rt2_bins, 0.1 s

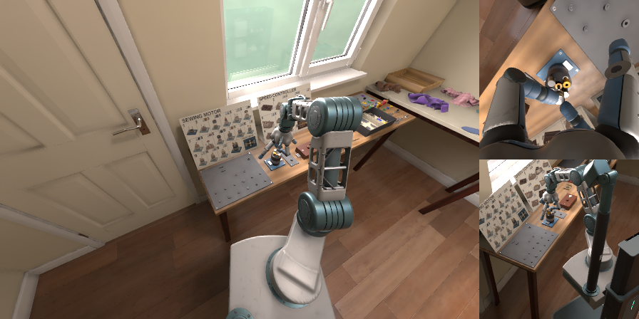R 620 -55 851, 6 1 -100, 89 45 6, 10, tips 0 -14 127, 113 0 147, 0 15 128, -117 0 144. Base. Head -1 50. Camera 17 162 1498, 64 -1 -77, -1 -100 0

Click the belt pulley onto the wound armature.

0 128 128 126 128 128 128 255 128 128 128 128 128 128 128 128 128 128 128 128 128 128 128 128 128
